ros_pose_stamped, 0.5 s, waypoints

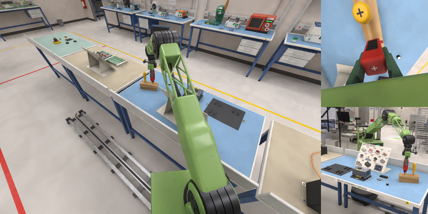R 1082 190 171, -1 0 -100, 95 -30 0, 41. Base. Camera 19 189 852, 67 -5 -74, -8 -100 0
pose: {position: {x: 1.0820, y: 0.1896, z: 0.1709}, orientation: {x: -0.805, y: -0.593, z: 0.003, w: 0.001}}
gripper: {position: 0.0414}
base: {forward: 0.0000, left: 0.0000, turn_left: 0.000}

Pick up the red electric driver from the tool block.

pose: {position: {x: 1.0818, y: 0.1886, z: 0.2563}, orientation: {x: -0.806, y: -0.593, z: 0.004, w: 0.001}}
gripper: {position: 0.0317}
base: {forward: -0.0004, left: -0.0002, turn_left: -0.001}
